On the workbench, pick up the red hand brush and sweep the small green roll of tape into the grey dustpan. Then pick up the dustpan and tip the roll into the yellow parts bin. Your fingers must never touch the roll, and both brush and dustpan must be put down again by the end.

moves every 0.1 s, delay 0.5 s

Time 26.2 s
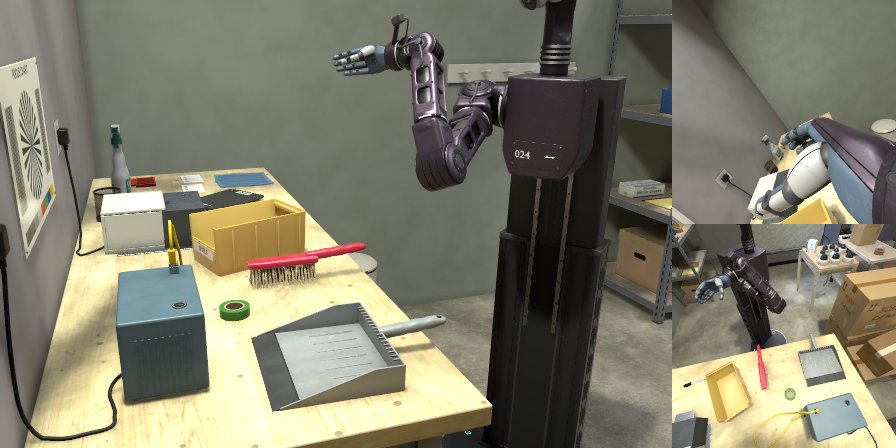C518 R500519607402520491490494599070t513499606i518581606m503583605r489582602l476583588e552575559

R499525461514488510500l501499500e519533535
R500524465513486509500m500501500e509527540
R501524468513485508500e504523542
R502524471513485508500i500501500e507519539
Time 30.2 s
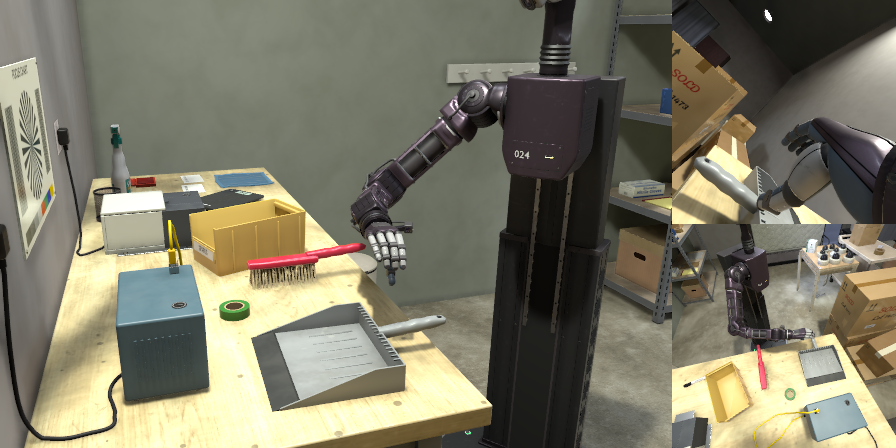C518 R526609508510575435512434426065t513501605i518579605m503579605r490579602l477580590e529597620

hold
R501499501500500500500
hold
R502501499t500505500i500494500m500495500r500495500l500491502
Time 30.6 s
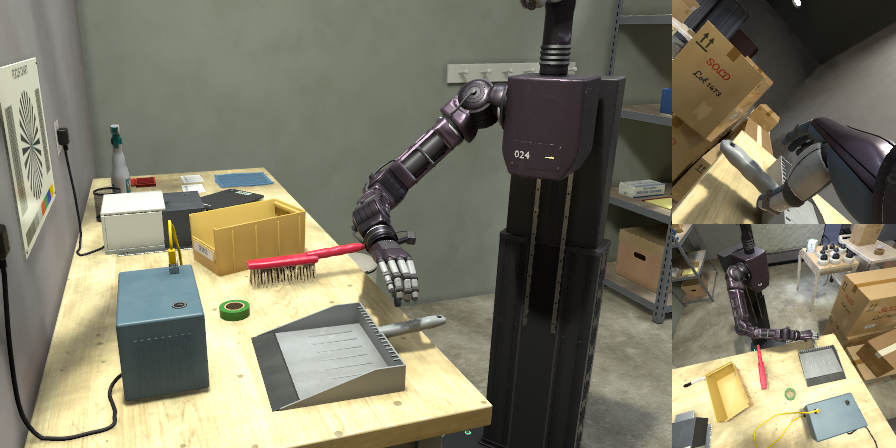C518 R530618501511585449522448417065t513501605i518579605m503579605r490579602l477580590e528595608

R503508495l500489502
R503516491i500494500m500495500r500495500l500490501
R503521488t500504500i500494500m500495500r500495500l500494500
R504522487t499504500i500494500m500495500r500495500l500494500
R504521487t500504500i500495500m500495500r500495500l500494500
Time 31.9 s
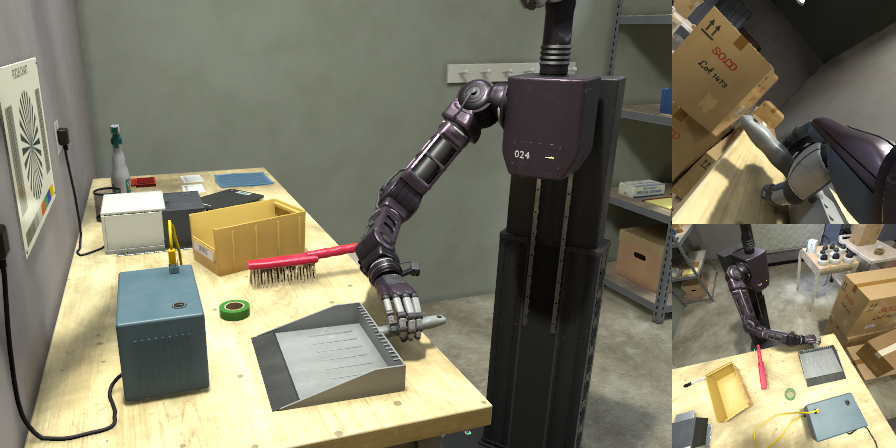C518 R531632494510586449523448417042t513511605i518564605m503566605r490566602l477560591e536599598

Rt500505500i500496500m500495500r500495500l500496500
Rt500505500i500496500m500495500r500495500l500495500
Rt500503500i500496500m500495500r500495500l500498500
Rt499500500i500496500m500495500r500494500l500501500
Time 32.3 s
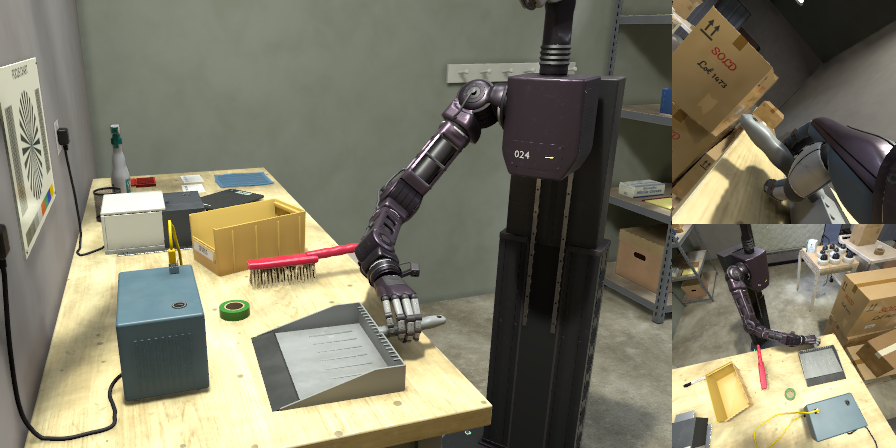C518 R531632494511585449523448418030t513516605i518559605m504560605r490560602l477554591e536599598

Ri500495500m500494500r500494500
Ri500495500m500494500r500494500
Ri500495500m500494500r500494500
Ri500495500m500495500
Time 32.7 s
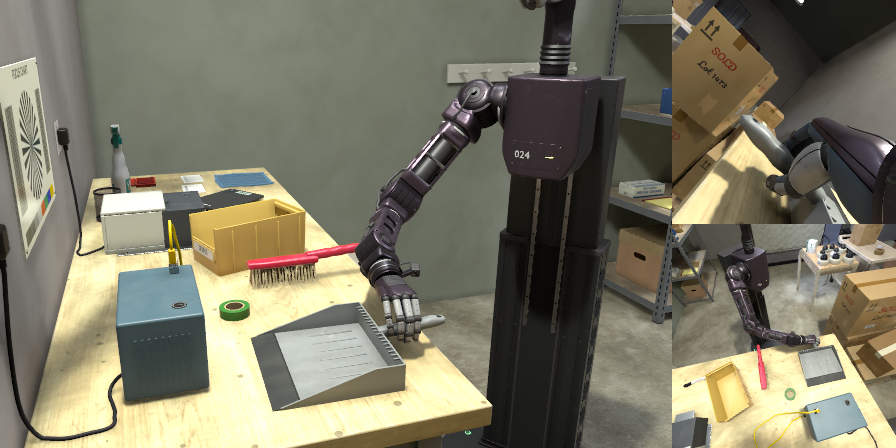C518 R531632494511586449523448418019t513521605i518553605m504553606r490553602l476549592e536599598

Ri500495500
Rt502517496i500494497m500497498r500496499l501499500
Rt503531489i499487493m500495496l501498500
Rt505538483i498483491m501493495r501495498
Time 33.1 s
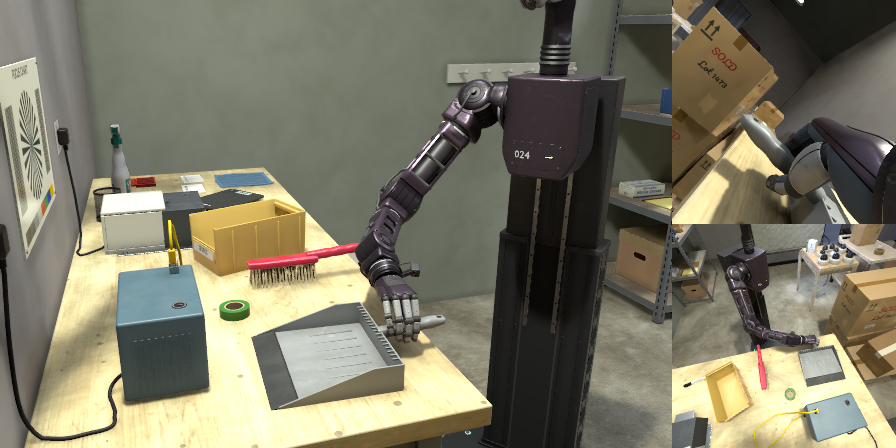C518 R531632494511586449523448418014t512521605i518548605m504547606r490547603l476551592e536599598

R502499500t504532485i498486493r502492496l500498499
Rt503528487m500494496r502491495l500496499
hold
Rr501493496
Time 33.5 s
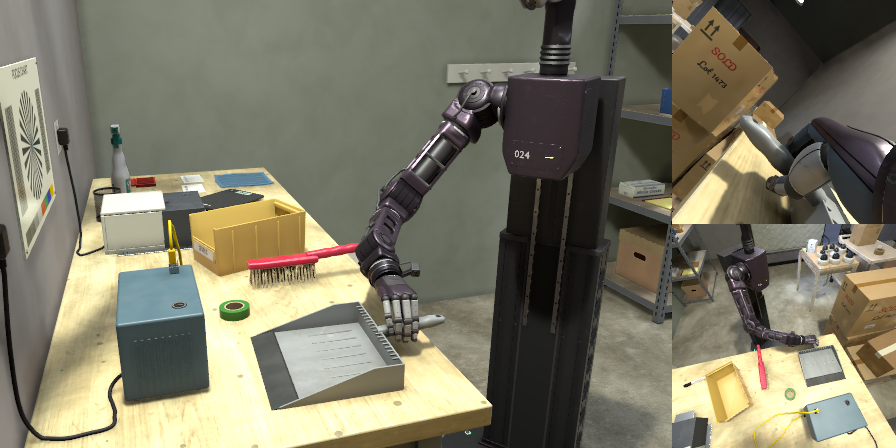C518 R531632494511586449523448417007t513523604i518544605m504541605r489542603l477550592e536599598

hold
Rt501528487i497488494m501496498l501498500
R500498500500504501500
R498498499500509501500
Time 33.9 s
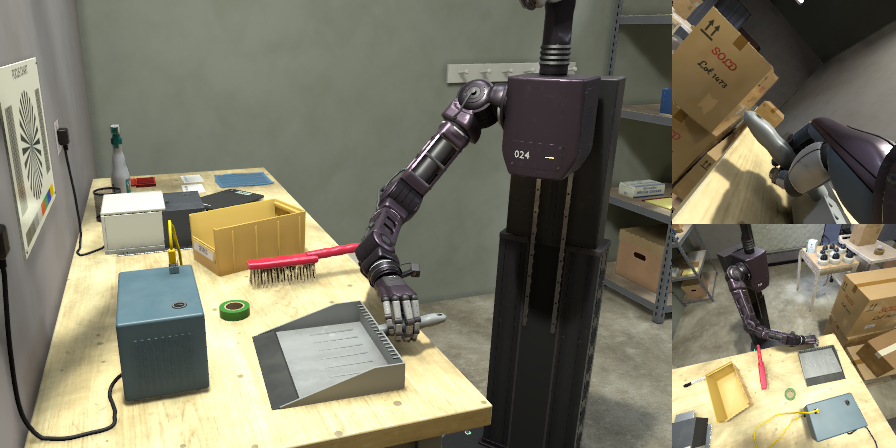C518 R531632494511586449523448417000t514529603i519542603m505539603r490542602l477550591e536599598

R495498498501514501500l501496499
R493497497500517501500
R493496496499518500500
R493497496499519500500t500527488l502497499
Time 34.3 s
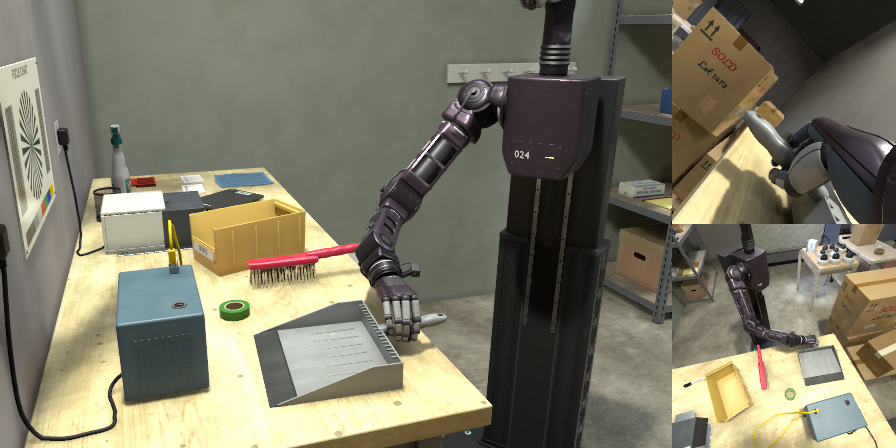C518 R531632494511586449522448417000t514528603i519541603m503539603r490541602l477548592e536599598

R492498496500519501500
R491499497500520501500
R491499497500520501500
R491500497500520501500
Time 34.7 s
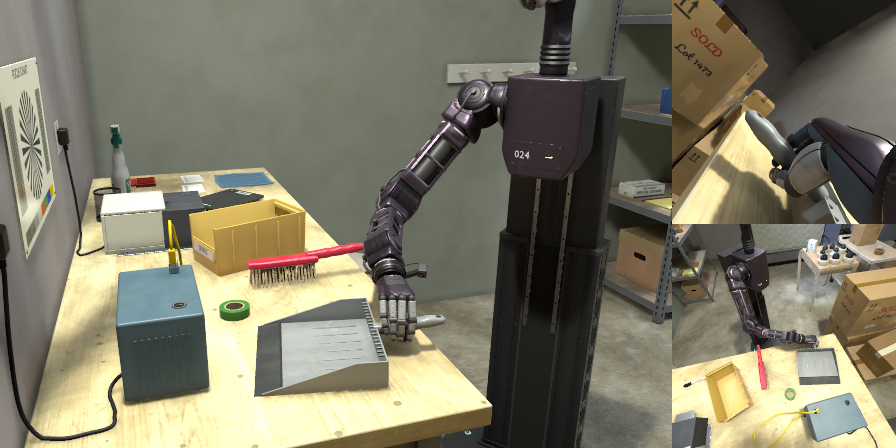C518 R529631493502586449509449414000t514529602i519541603m503539603r490541602l477548592e536599600

R490500497500519501500
R490500497500519501500e534504480
R490500497501520501500e530501479
R490500497501520501500t500526489i498489495r501492496e526498479
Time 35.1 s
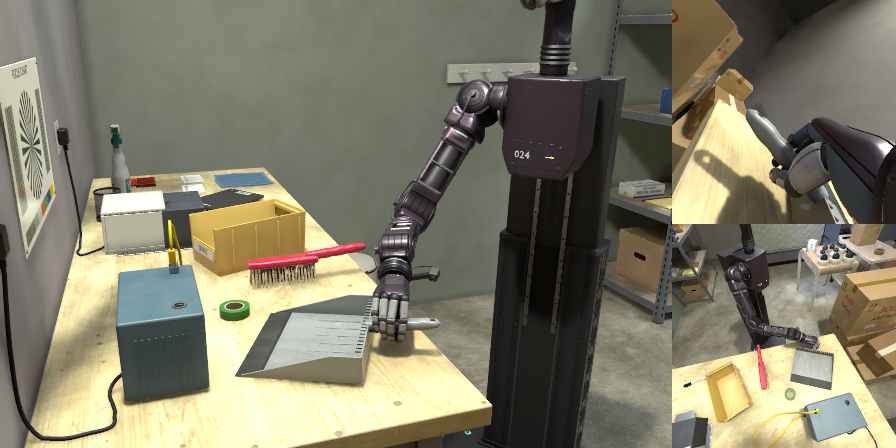C518 R524631491488585449484448416000t514529602i519541603m503539603r490541602l477548592e551609596

R490500497501520500500e523495478
R490501497500519500500e520492478
R491502498500518501500e515491480
R493502498500515501500t500525489r503492496e508492484
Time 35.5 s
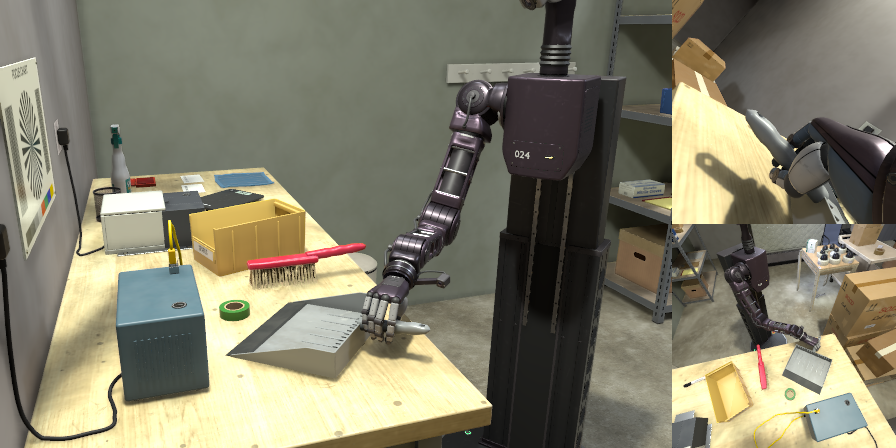C518 R520631490477585453466448422000t514529602i519541603m503539603r490541602l477548592e561611591

R495501499500511501500e503494489
R498499499500505500500
Rm501498499r500494496l502497499
hold
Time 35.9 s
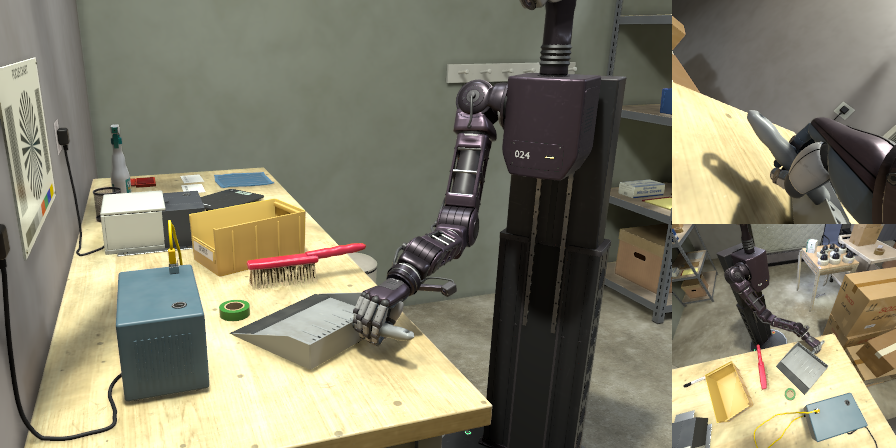C518 R515631489466586461446448433000t513529602i515542603m503538603r489540601l477547592e570609583

R502499501
R501499500
R499497499500495501500e488501506
R497496497500490501500e476500511
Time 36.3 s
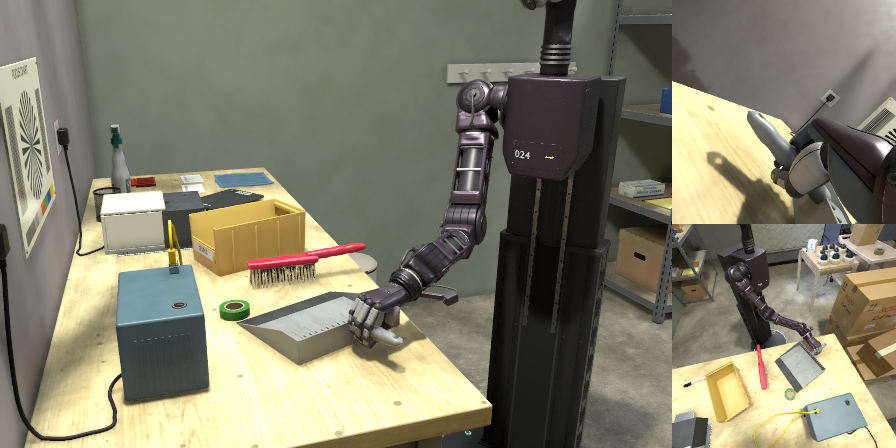C518 R512632488460585467437448442000t512529602i515542603m503538602r491540601l477547592e572607579

R496499497500488501500e470499513
R496503497500490500500e472497511
R498503499500494500500
R500500500500497500500
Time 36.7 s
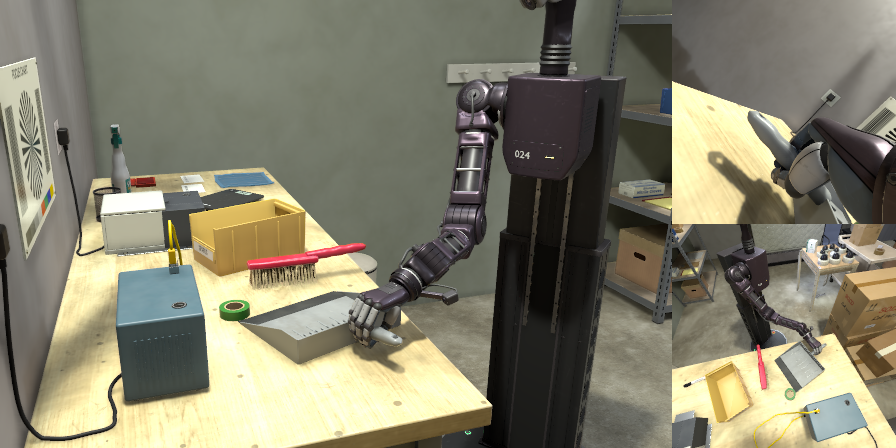C518 R512632488460585467437448442000t512529602i515542603m504538603r489540601l477547591e570607579

hold
R502498500
Rt500524490i501487494m500499499r502493497l501497499
hold
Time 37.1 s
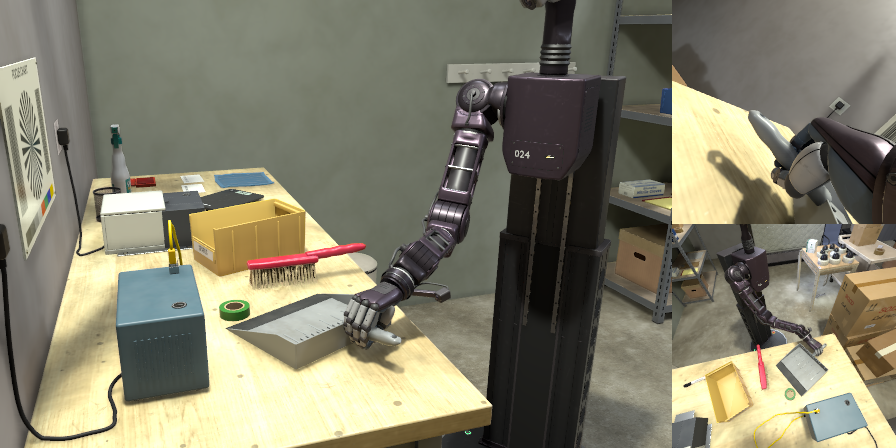C518 R510632487464585462445448434000t512530602i515542603m504538603r489540601l477546591e562606583

hold
R502499500i499490496m500499500
hold
R502498500r502492496
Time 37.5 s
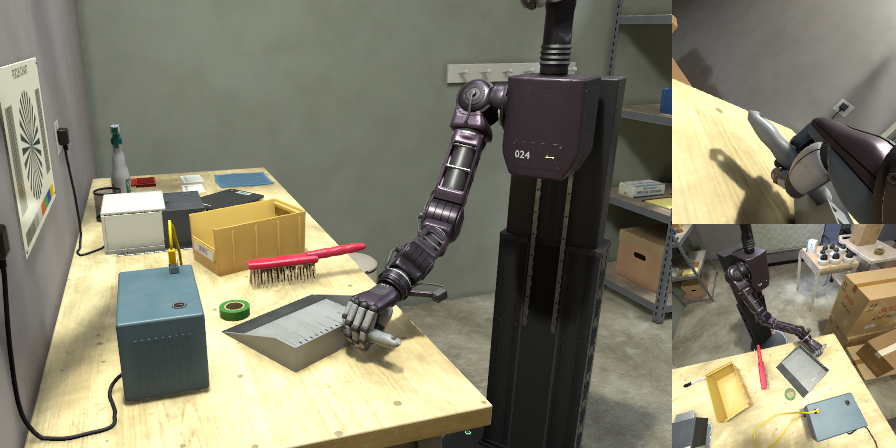C518 R510632487466585461447448433000t512530602i515542603m504538603r489539601l477546591e560606583

hold
hold
Rt500523491r502493496l500496499
R501499500t499511496i499495498r501496498l500498499
Rt500499500i500501500m500501500r500501500l500501500
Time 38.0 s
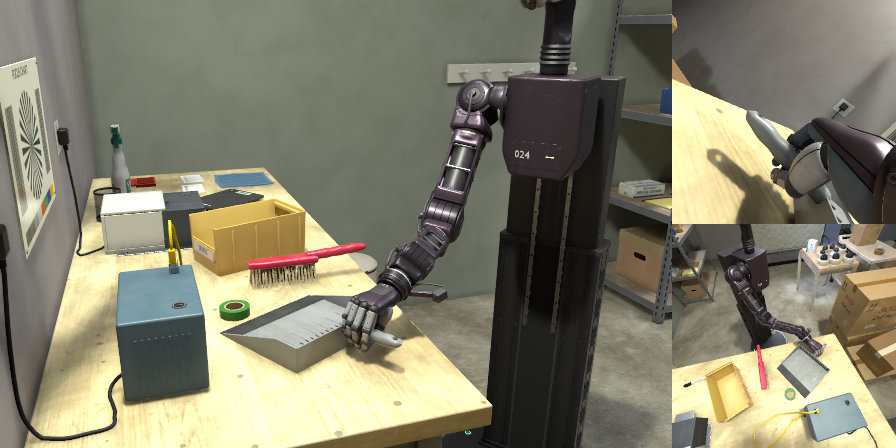C518 R510632486466585461447448433000t512529602i519542603m504538603r489539602l478547591e560606583

Rt500498500i500503500m500503500r500503500l499502500
Rt500497500i501504500m500505500l500504500
Rt500489501i501514501m500519502r499516500l500512500
Rt500473501i500529501m500528502r499537499l499520502
Rt500470501i499527502m500531502r500535500l498526500
Rt500484500i499520500r501520500l499519498
Rt500497500i499509500m500511500r501507500l501511497
Rm500505500r501501500
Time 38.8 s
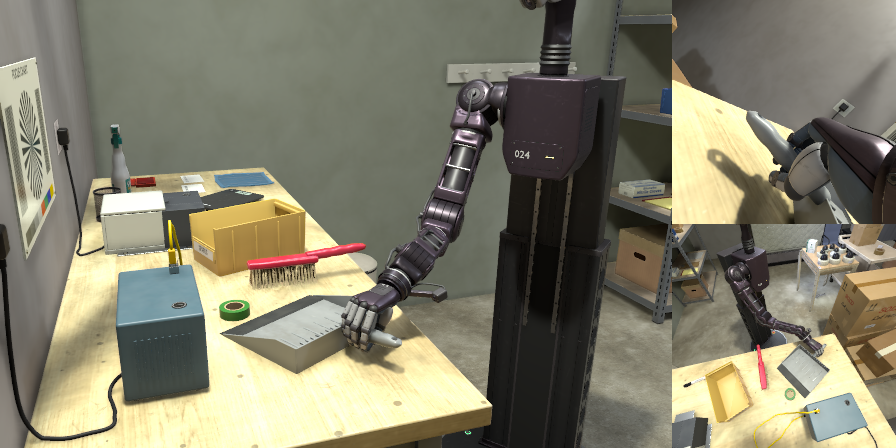C518 R510632486466585461447448433005t513525603i519545603m504541603r489542602l477549591e560606583

Rt500501500
hold
R501500500
hold
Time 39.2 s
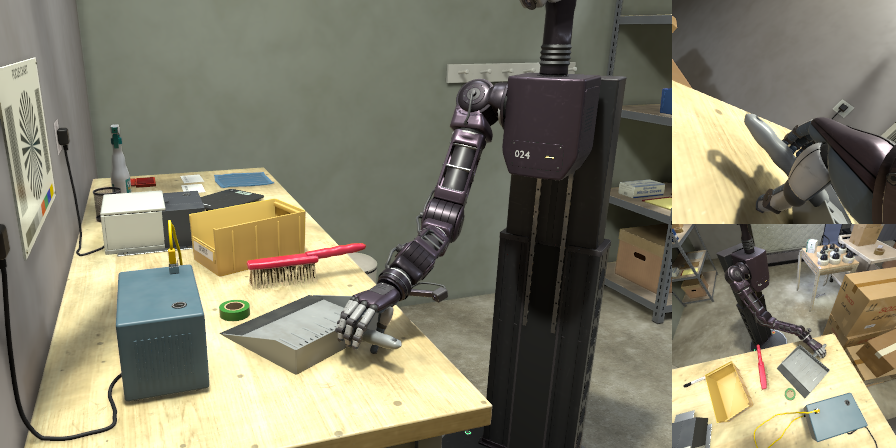C518 R510632486465585461447448433063t513499605i519575606m504574606r489578602l475576592e560606583

Rt500500499
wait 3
R504493503t500500501
R507485507
R510476512501499500500e489505516
R511471516502498499500e477502522
R510471521505495497500e465496526
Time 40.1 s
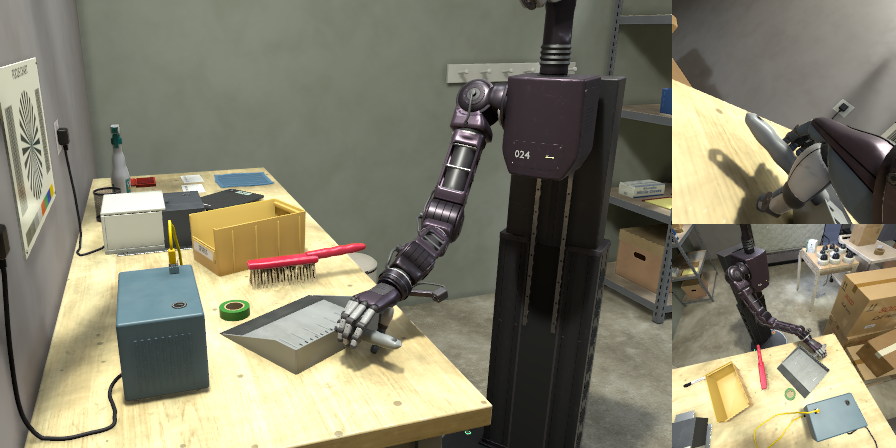C518 R510632486466585461447448433066t513500604i518579605m504579606r490579602l477580590e560606583

R506475527509491495500e460490527
R504480532513488493500
R503483534515486493500e461483526
R503486535515485494500e462480525
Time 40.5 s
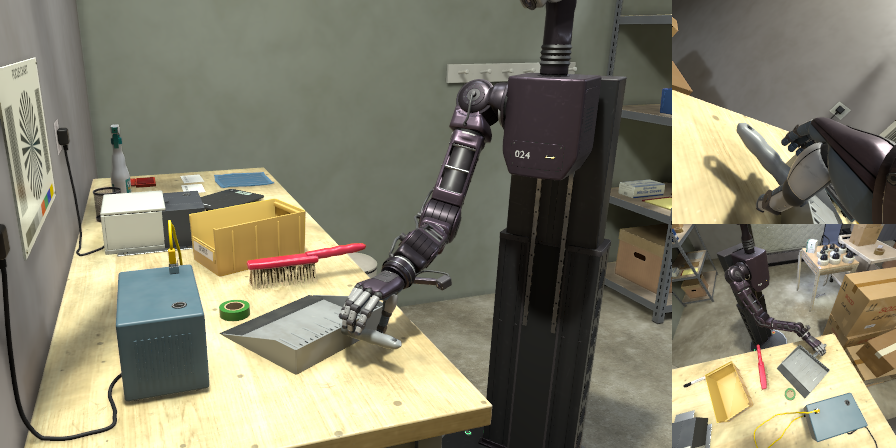C518 R513624491466586462448449432066t513500605i518579605m504579606r490579602l477580590e556608589

R501488537516485494500
R500490538516486495500
R499490539516486495500e469473525
R499491541516486496500e466465528
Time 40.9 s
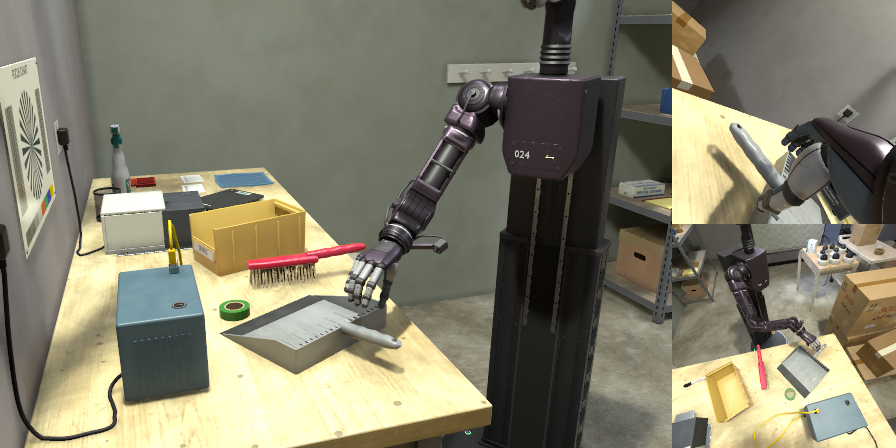C518 R515616503478593471455464418066t513500605i518579605m504579606r490579602l477580590e541603599

R497492542517486497500e466460530
R496494543517486498500e471460528
R495495543517486498500e475460528
R494496543516486499500e479460527
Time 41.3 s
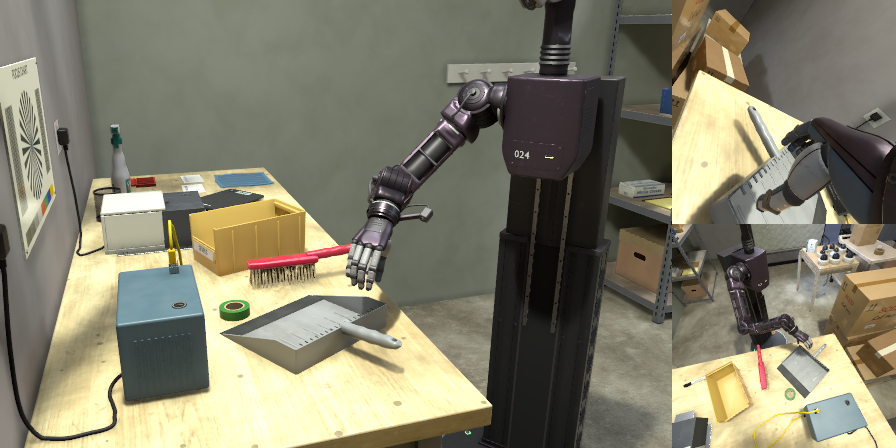C518 R515613516487598486468482407066t513500605i518579605m504579606r490579602l477580590e532597606

R493497544516486500500e483459526
R491498546517486501500e487461525
R490498546517486502500e490462523
R488500546517486503500e493465521
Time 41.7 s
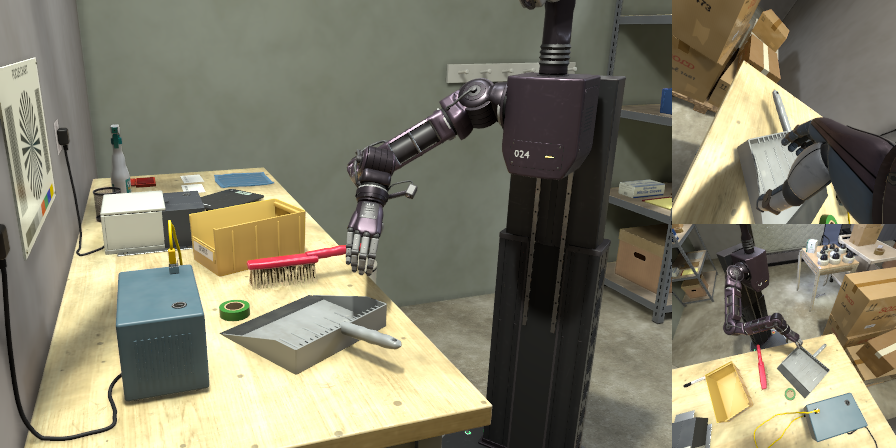C518 R514611535491599509489508401066t513500605i518579605m504579606r490579602l477580590e517580620

R487502546516487503500e496469520
R486505544515487504500e499475520
R486509543514488504500e501481520
R487512537511490504500e502488516
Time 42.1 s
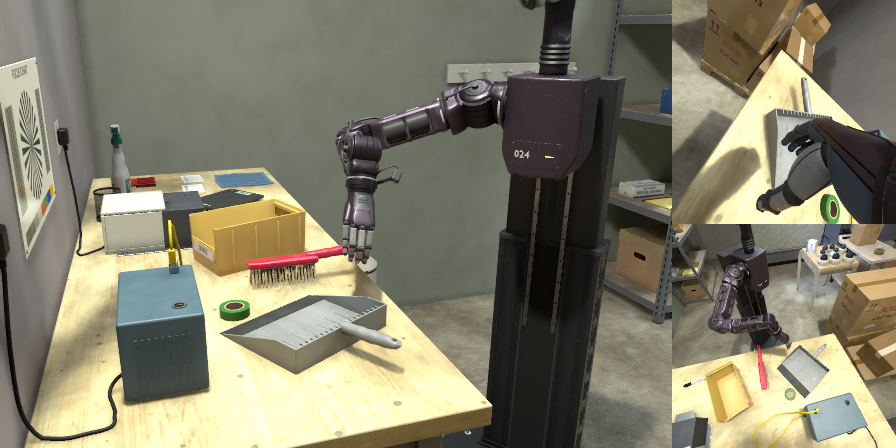C518 R511610551487596526506527404066t513500605i518579605m504579606r490579602l477580590e512568627

R490515527507494502500e502494512
R494512514504497501500
R498506505
hold
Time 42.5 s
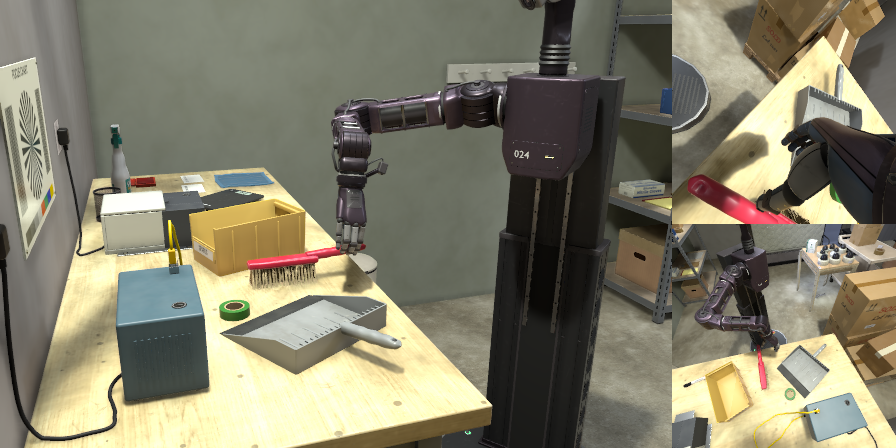C518 R505611570475588542521547414066t513500605i518579605m504579606r490579602l477580590e510556636

hold
R501500500i500499500m500499500r500499500l500499500
R499505502t500503500i500495500m500496500r500495500l500496502
R496510505l500497501
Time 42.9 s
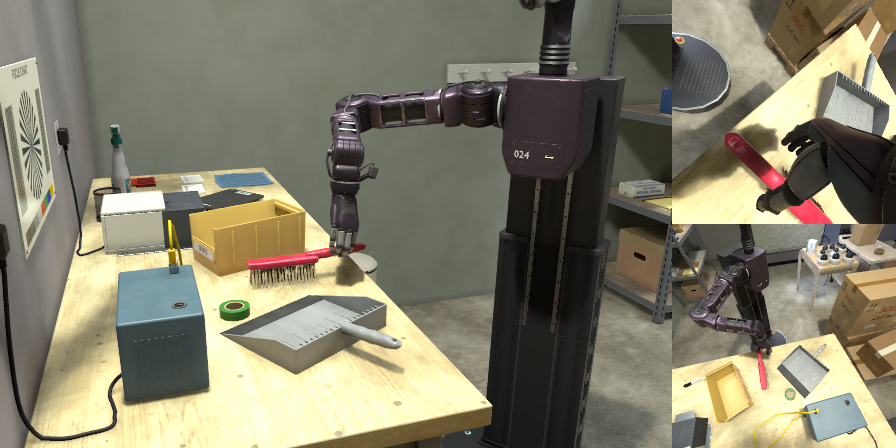C518 R500616580470583547526555420066t513500605i518579605m504579606r490579602l477580590e511553641

R495515508t500503500i500496500m500496500r500495500l500491501
R494517508499500500500t500503500i500495500m500495500r500495500l500493501
R494518509t500503500m500495500r500495500l500495500
R494517508t500503500i500495500m500495500r500495500l500495500
R495515508t500503500i500495500m500495500r500495500
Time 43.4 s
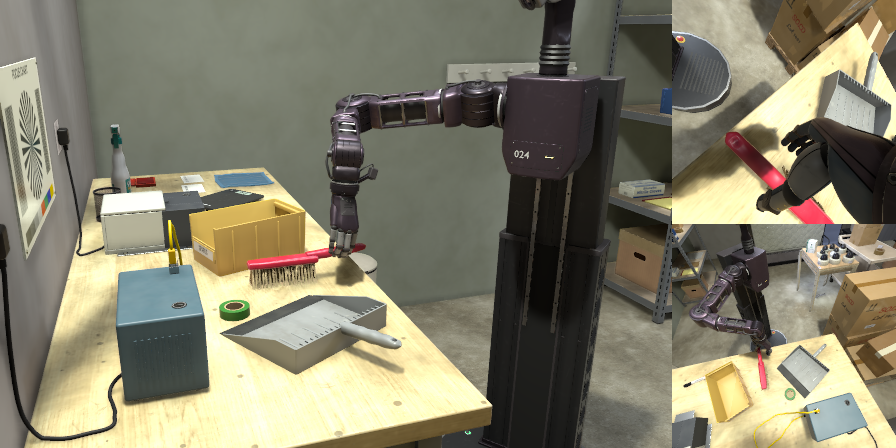C518 R500617580470583547526555420064t513501605i518577605m504577606r490577602l477578591e511553641

R496513506t500503500i500495500m500494500r500495500l500495500
R498508504t500503500i500495500m500494500r500495500l500495500
Rt500504500i500495500m500494500r500495500l500495500
R500500500500501500500t500504500i500495500m500494500r500495500l500495500
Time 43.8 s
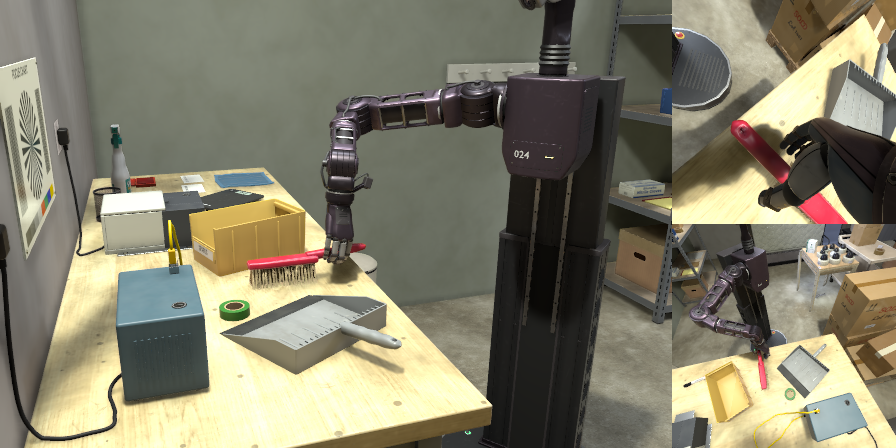C518 R497624584470583547526554420053t513505605i518570605m504571606r490570602l477569592e512555643

Rt500504500i500494500m500494500r500495500l499495500
Rt500505500i500494500m500494500r500495500l499495500
Rt500505500i500494500m500494500r500495500l499495500
Rt500506500i500494500m500494500r500495500l499495500
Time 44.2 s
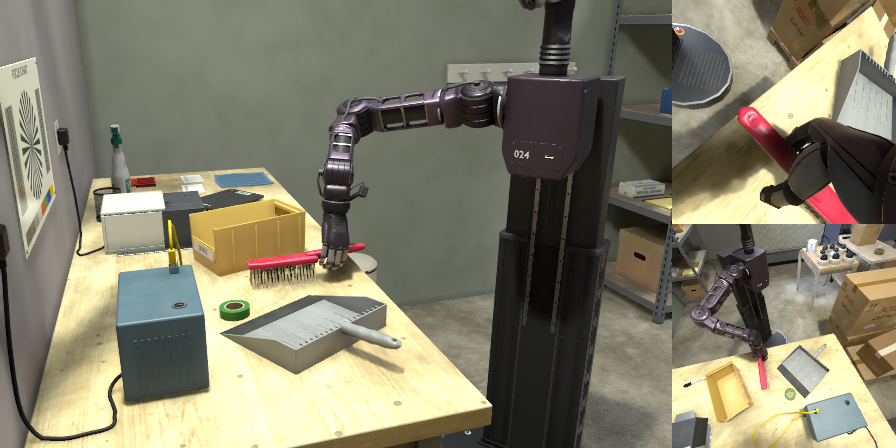C518 R495629586470583547526554420044t513508605i518565605m504565606r490564602l477563592e512555643

Rt500501500i500494500m500494500r500495500l500495500
Ri500494500m500494500r500495500l500495500
Ri500494500m500494500r500495500l500495500
Ri500494500m500494500r500495500l499500500
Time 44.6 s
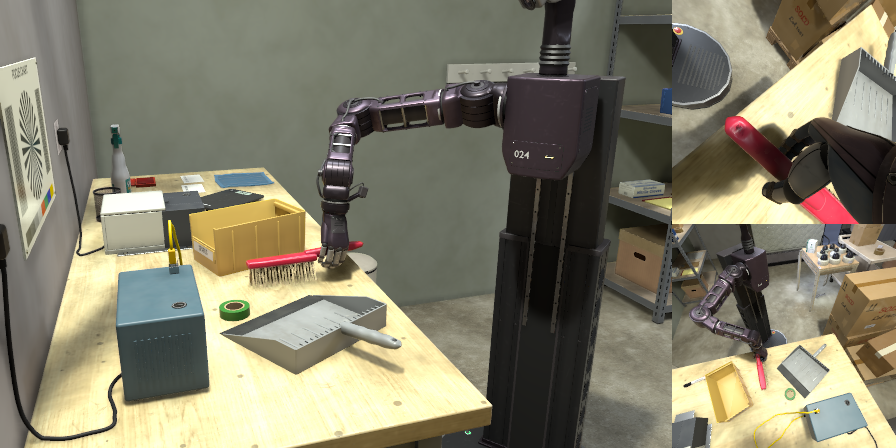C518 R495629586470583547525554420032t513513605i518558606m504557606r490558602l478557592e512555643

Ri500494499m500494499r500494500l500501500
Rt500511498m500498498r500492500l500499500
Rt501525494i499490496m500495497r500495500
Rt502533489i498486493m500493496r500494499l500497499
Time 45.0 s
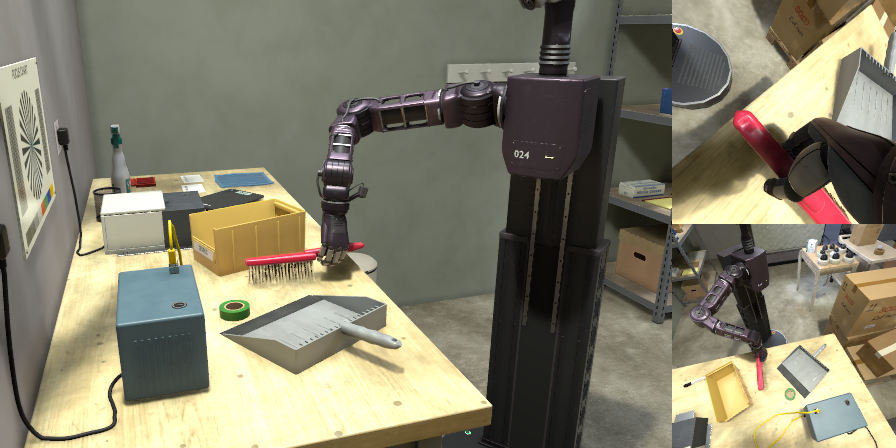C518 R495629586470583547525554420021t513515605i518550606m504549606r490551602l477551592e512556643

R501496500500498501500t502529489i498484492r501493497l501495499
R501489500500494504500i497484491r501492496
R498482500499491506500i496485492r502492496l501495499
R493478498497489506500t502527489i498484492m501496498r502491495l501494498
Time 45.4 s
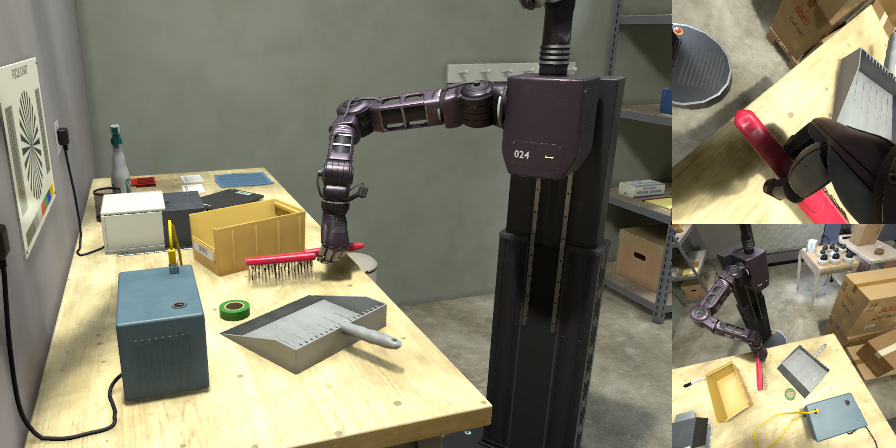C518 R495629586470583547525554420014t513517605i518544605m504543605r490544603l477551592e512556643

R483481496495487504500i498485493l502494498
R473486493492485500500
R465491492491484497500i499483491r501492496
R461494491490483496500
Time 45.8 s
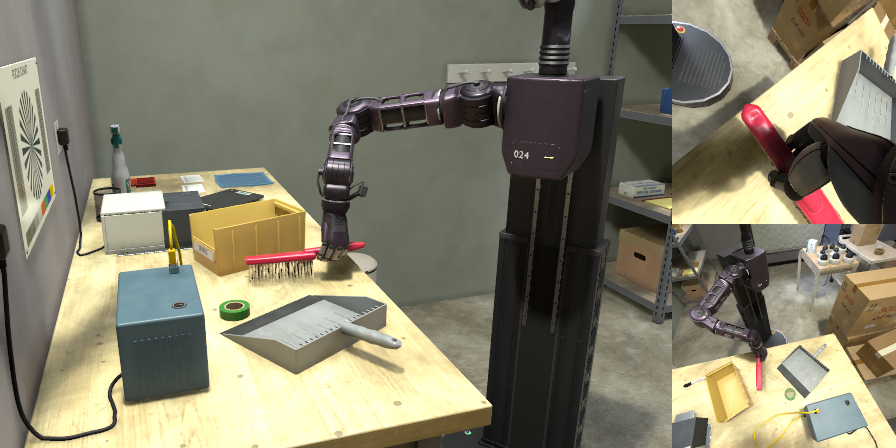C518 R495628586467583546527555421002t514525602i518542604m503539603r489543603l477550592e512555644

R460498490491483496500
R458499490491483496500
R459501489491484495500
R460503489492484495500t501525490i499484492r502491495
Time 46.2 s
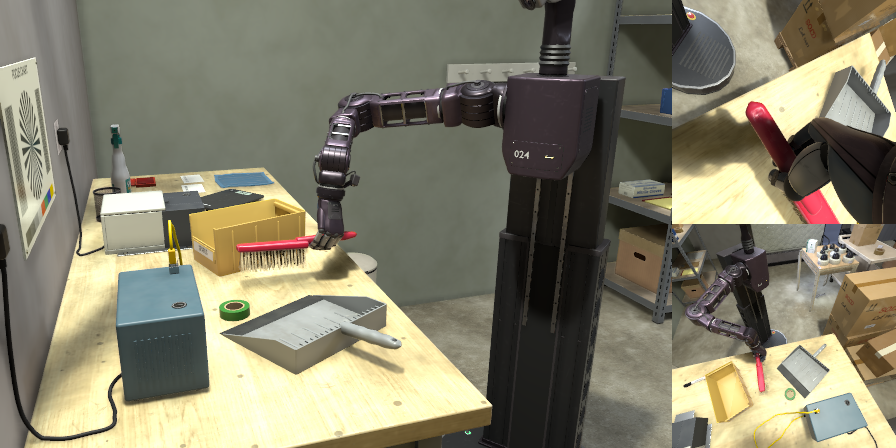C518 R487620583457585531541549423002t514526602i518543604m505539603r490543603l477549592e512553646

R468507491493487496500
R480511494495492498500
R491510498498496500500
hold
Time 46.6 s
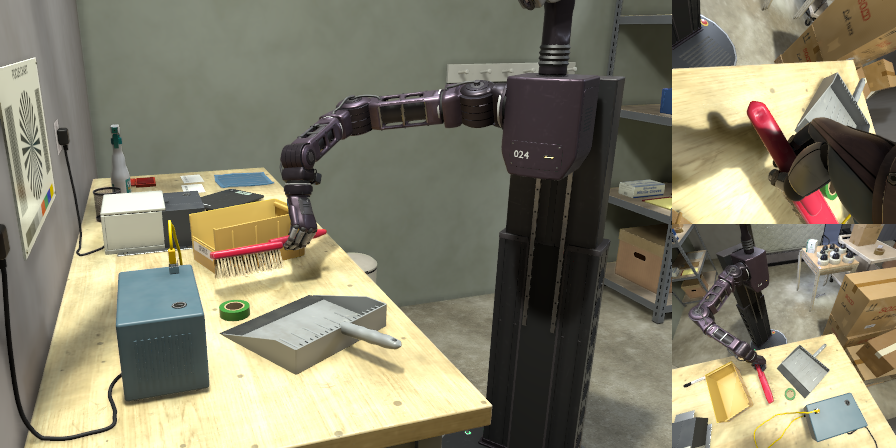C518 R470620579459591511561536430001t514526602i517542603m505538603r489542603l476548592e510556637

hold
R501499501
Rt500525491i499485493m500496498r503490495l504496499
R501499500499500501500
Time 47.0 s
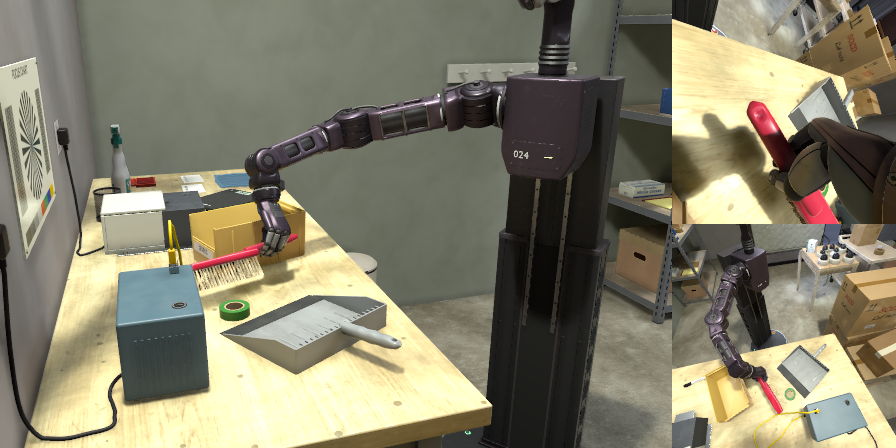C518 R459623575465594498573526437001t514526602i517542603m505538603r488542602l476548592e510560624

hold
R502498501
hold
hold
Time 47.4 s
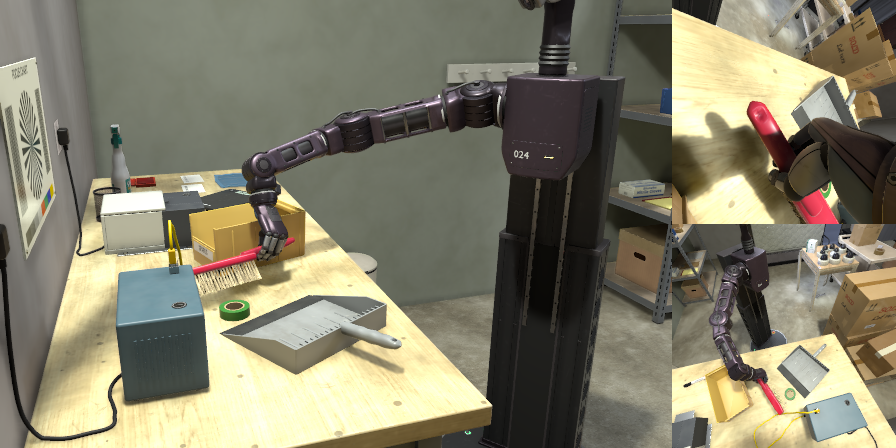C518 R458625575465593497574526438001t514526602i517542603m505538603r488542602l476548592e510561621

R504502498502497503500
R506506496504495505500
R510509493506493506500t499525491i499484492m499496497r503489494
R512509491505494506500
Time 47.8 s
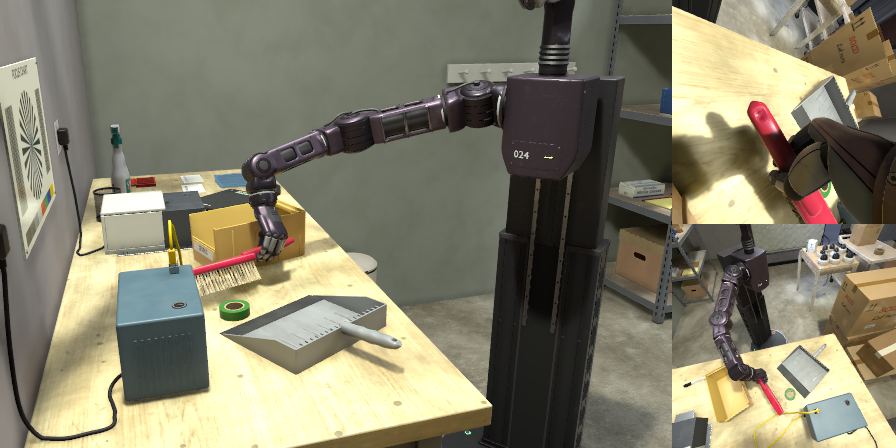C518 R458625575464593497574526438002t514526602i517542604m505538603r489542603l477548592e510561622

R515505488504495505500
R516501487e498496502
R515498488501500502500
R514498489501500502500
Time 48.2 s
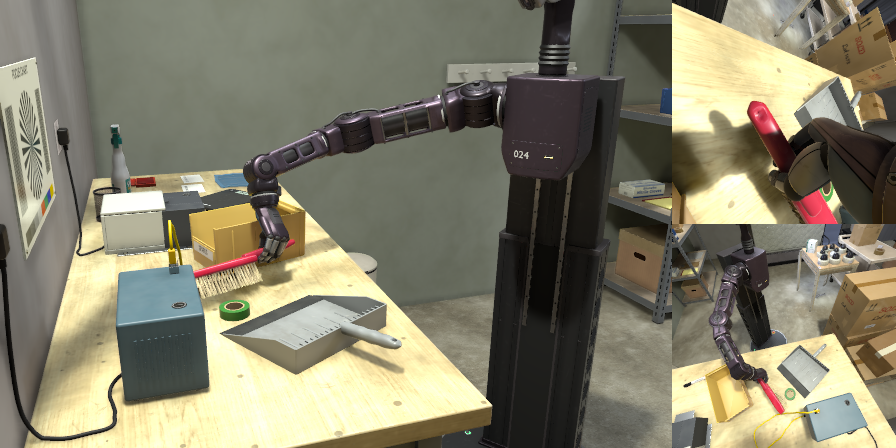C518 R459626574462592499575530441002t514526602i517542604m505538603r489542603l477548592e510562622

R512498490501500503500
R512497490501500503500t500525491i499486493m500497498l502496498
R514489489501500502500
R516481487
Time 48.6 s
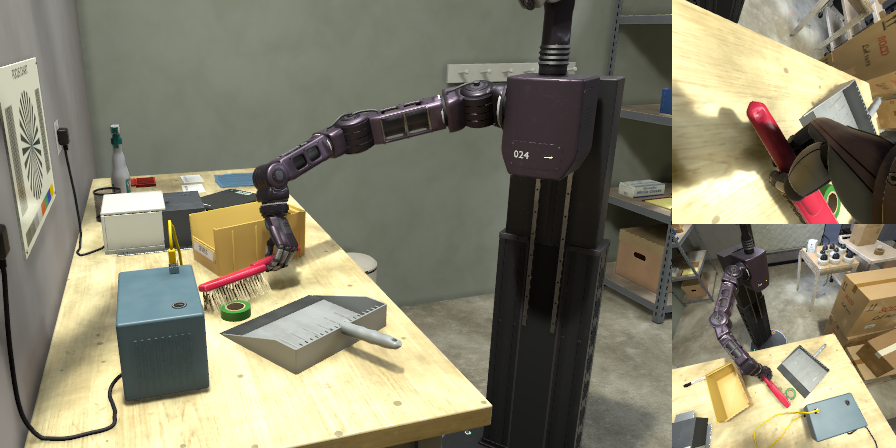C518 R464629570457590502577538448002t513525602i518542604m504538602r489542603l477548592e510561622

R518476485
R519476484r503488493
R521478482500499501500
R523481480500499502500
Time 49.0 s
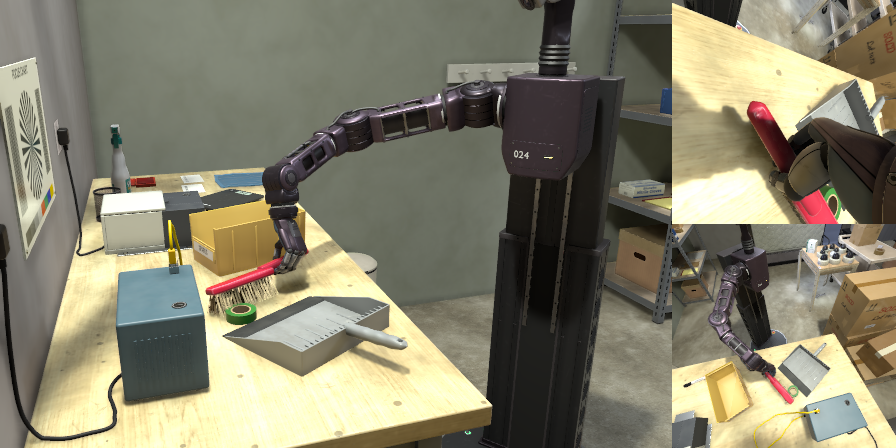C518 R469629566454589505575542449002t513525602i517541603m504538602r489542603l477548592e510560622

R525486478500500502500
R524489478r504487492
R516489487
R504487498501500501500
